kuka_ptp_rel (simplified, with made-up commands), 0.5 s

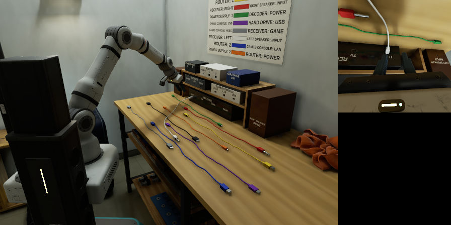R joints 32 37 85 -18 24 26, 665 -411 97, 41 -41 -81, 70 71 0, 34. Torso joints 353. Base. Camera -763 -423 491, 93 6 -36, 5 -100 -3

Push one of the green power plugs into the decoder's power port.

PTP_REL {A1 -0.76, A2 3.54, A3 -5.89, A4 26.70, A5 2.33, A6 -40.61}
